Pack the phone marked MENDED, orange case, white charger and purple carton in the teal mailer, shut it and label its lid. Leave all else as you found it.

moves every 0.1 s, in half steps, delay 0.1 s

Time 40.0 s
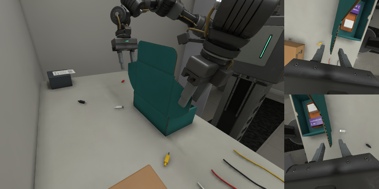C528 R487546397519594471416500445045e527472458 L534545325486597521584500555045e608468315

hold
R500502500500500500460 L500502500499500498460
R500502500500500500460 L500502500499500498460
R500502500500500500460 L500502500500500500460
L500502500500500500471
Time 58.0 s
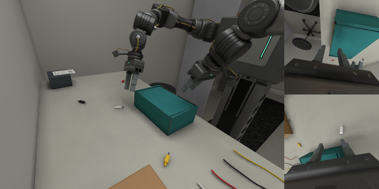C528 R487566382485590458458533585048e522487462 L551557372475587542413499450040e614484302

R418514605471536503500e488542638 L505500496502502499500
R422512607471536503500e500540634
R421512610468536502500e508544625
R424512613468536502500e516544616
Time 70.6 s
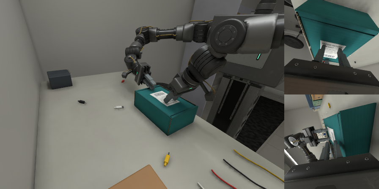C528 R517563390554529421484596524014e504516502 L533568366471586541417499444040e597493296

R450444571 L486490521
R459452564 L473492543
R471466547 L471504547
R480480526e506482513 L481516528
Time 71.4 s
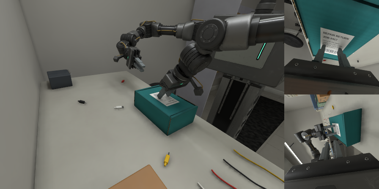C528 R504548408554529421484596524014e509507515 L527568374472586542417500444040e590492304

L488490520
L471492541
L471504544
L480516529
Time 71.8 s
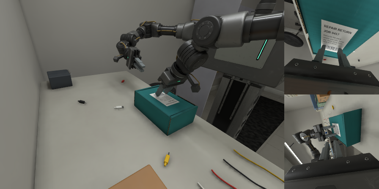C528 R504549408554529421484596524014e509507515 L524566379472587542417500444040e588491308

L493520511
hold
L502510499
hold
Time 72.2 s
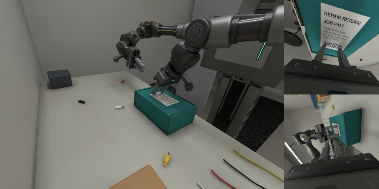C528 R504549408554529421484596524014e509507515 L521568383471586542417500444040e585493312

hold
hold
R490490513500500500540 L512478490500500497540
R480478526500500500540 L528450477e526456471
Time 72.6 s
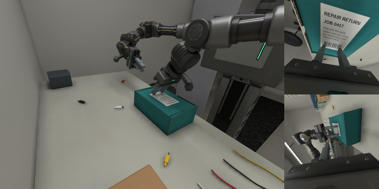C528 R504549408554529421484596524014e509507515 L521568383471586541417499444040e585493312

R478472533500500500540 L554434456e549444445
R481472531500500500540 L579438436500500500500e569452424
R486478521500500500538 L592442423e584456417
R490486513 L594446422e594458419
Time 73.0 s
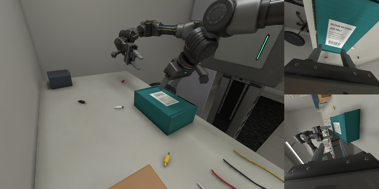C528 R500543414554529421484596524056e511505518 L532556374472587541417500444068e594484302

L595446423e600458427
R498500504 L592446426
L584450432
L570460444
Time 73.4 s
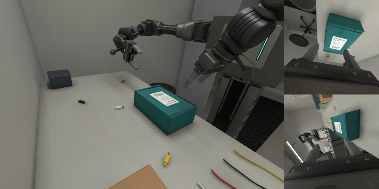C528 R498541416554529421484596524080e512504519 L551544358471586541417500444080e615476286

L548474461
L526486479
L512496493
hold
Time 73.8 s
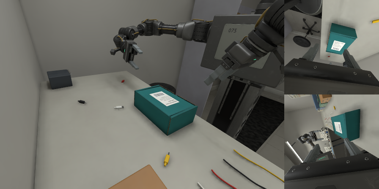C528 R499541416554529421484596524080e512504519 L562537349472586542417500444080e629473279

hold
hold
hold
hold
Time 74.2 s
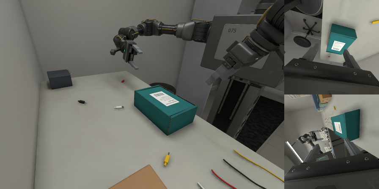C528 R499541416554529421484596524080e512504519 L563537349472587541417500444080e629473279

hold
hold
hold
hold
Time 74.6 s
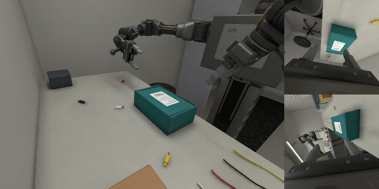C528 R499541416554529421484596524080e512504519 L563537349472587541417500444080e629473279

done
